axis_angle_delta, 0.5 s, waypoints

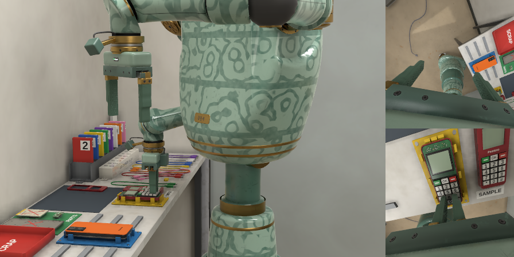R 82 -318 43, 0 -1 -100, -75 -67 0, 12. L 441 135 360, 0 0 -100, 0 -100 0, 110. Base. Camera 1001 1070 503, -60 -78 -16, -79 61 0

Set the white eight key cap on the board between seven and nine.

right position: 0.0 0.0 -0.3; rotation: 0.03 -0.46 0.89 0.2; gripper: 2.7
left position: 0.0 -0.1 0.1
base: 0.0 0.0 0.0
